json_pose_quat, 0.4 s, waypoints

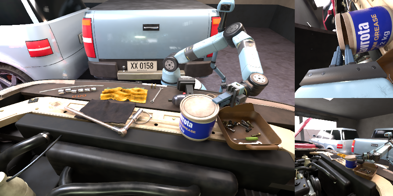R 511 676 143, 98 -13 -13, -13 1 -99, 13. Camera 1042 972 562, -44 -68 -59, -84 55 -1
{"arm": {"position": [0.511, 0.676, 0.143], "rotation": [0.435, -0.496, 0.564, -0.497], "gripper": 0.013}}

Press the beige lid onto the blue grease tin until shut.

{"arm": {"position": [0.508, 0.676, 0.142], "rotation": [0.433, -0.498, 0.568, -0.492], "gripper": 0.027}}
